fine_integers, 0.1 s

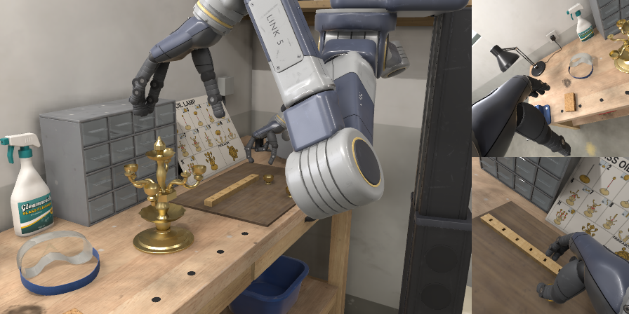R 381 -422 104, 1 26 -96, 100 -4 0, 51, tips 15 14 124, 24 80 125, 6 80 125, -10 40 66, -21 39 59. L 322 372 414, 0 0 -100, -100 0 0, 96, tips 15 12 123, 21 -106 124, 4 -106 125, -13 -107 122, -28 -104 102. Base. Camera 47 1016 536, 27 -92 -28, -96 -28 0
38146,-42242,10368,-21239,-20361,-2866,5059,1484,1429,12386,2388,7980,12533,648,7997,12512,-977,4009,6580,-2091,3905,5914,32187,37238,41362,22190,-22191,-8,9600,1502,1200,12308,2110,-10567,12423,399,-10621,12530,-1255,-10690,12154,-2815,-10437,10222,0,0,0

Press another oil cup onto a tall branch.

36511,-45393,8715,-21184,-20443,-2811,5083,1491,1405,12386,2387,7998,12534,646,8005,12509,-980,4009,6593,-2142,3922,5891,32132,37222,41378,22193,-22199,7,9600,1503,1200,12308,2110,-10567,12423,399,-10621,12530,-1255,-10690,12154,-2815,-10437,10222,-12,2,1
